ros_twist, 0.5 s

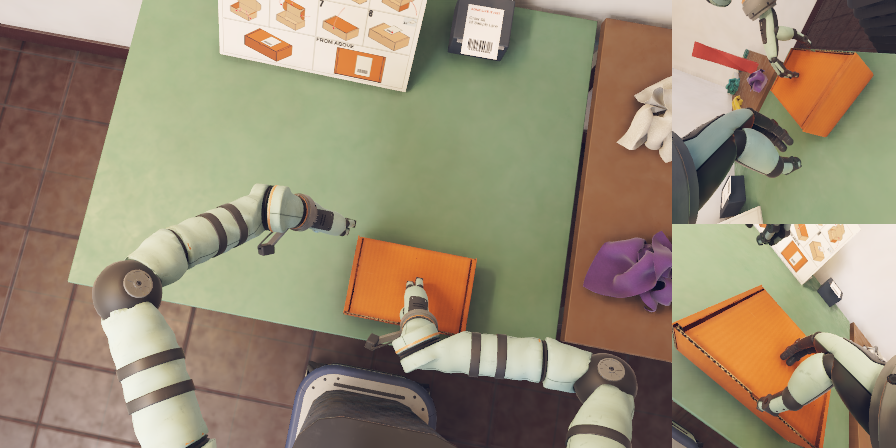R 379 -10 871, -12 0 -99, 99 -1 -12, 58, tips 13 3 105, 18 74 105, 4 74 105. L 507 164 918, 24 -1 -97, 4 100 0, 18, tips 12 -24 105, 18 -54 105, 4 -55 106. Base. Camera 282 111 2160, 18 4 -98, 19 -98 0

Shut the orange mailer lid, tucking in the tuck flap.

right_twist: {linear: {x: 0.023, y: -0.022, z: 0.076}, angular: {x: 0.02, y: -0.10, z: 0.00}}
right_gripper: {position: 0.059}
right_thumb: {thumb_x: 0.000, thumb_y: 0.004, thumb_z: 0.000}
right_index: {index_x: -0.002, index_y: -0.008, index_z: 0.001}
right_middle: {middle_x: -0.001, middle_y: -0.007, middle_z: 0.000}
left_twist: {linear: {x: -0.001, y: 0.013, z: 0.050}, angular: {x: -0.15, y: 0.03, z: 0.22}}
left_gripper: {position: 0.018}
left_thumb: {thumb_x: 0.000, thumb_y: 0.000, thumb_z: 0.000}
left_index: {index_x: 0.000, index_y: 0.000, index_z: 0.000}
left_middle: {middle_x: 0.000, middle_y: 0.000, middle_z: 0.000}
cmd_vel: {linear: {x: 0.000, y: 0.000}, angular: {z: 0.000}}
